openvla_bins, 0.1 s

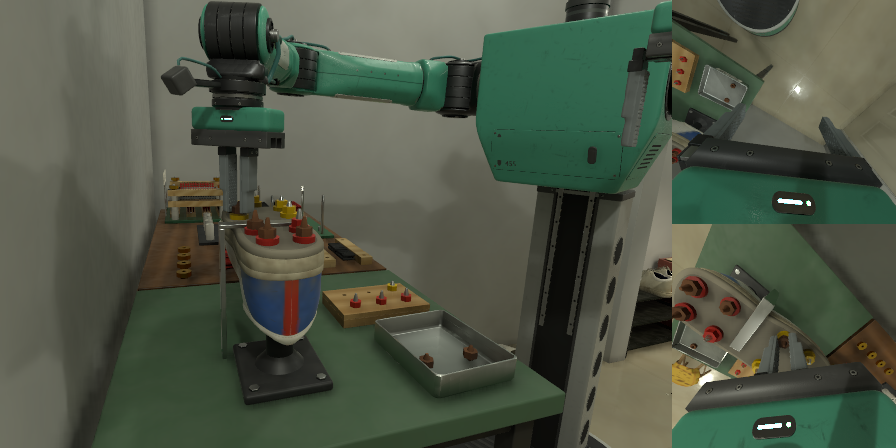R -129 -28 552, -4 98 20, -94 -11 34, 15. L 348 -82 390, -3 98 22, 69 18 -70, 110. Camera 286, 4 -98 -21

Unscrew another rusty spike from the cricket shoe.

128 128 128 130 84 118 0 128 128 128 128 128 128 255
